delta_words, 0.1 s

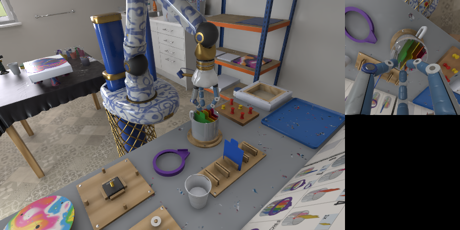R 87 406 642, -2 100 -1, 80 2 60, 20, tips 0 -19 147, 14 9 146, -15 10 146. Camera 570, -4 56 82, 100 7 0

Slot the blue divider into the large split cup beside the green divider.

R right 21 up 15 near 38 tipaway 0 open 5t500499500i503501500m497500501
